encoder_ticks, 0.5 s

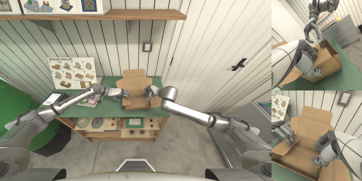R joints 30 44 -55 119 18 -54 76, 590 -77 122, 5 43 -90, 98 14 12, 35, tips 14 25 134, 25 76 135, 7 76 135, -11 77 131. L joints 34 47 -47 102 99 -42 -51, 585 95 80, 7 -40 -91, -15 90 -40, 53, tips 13 -18 134, 17 -87 136, 6 -87 135, -12 -86 132. Torso joints 857. Base. Head 0 48. Camera 135 0 694, 67 0 -74, 0 -100 0
2393,2549,1419,3400,2253,1433,2914,35,14,25,134,25,76,135,7,76,135,-11,77,131,2440,2580,1518,3209,3172,1567,1473,53,13,-18,134,17,-87,136,6,-87,135,-12,-86,132,857,0,0,2048,2048,2593

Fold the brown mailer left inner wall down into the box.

2310,2569,1473,3417,2209,1514,2962,34,15,26,134,25,76,135,7,76,135,-11,77,131,2441,2579,1518,3206,3172,1566,1473,52,13,-17,134,16,-87,136,7,-86,135,-12,-86,132,857,0,0,2048,2048,2593
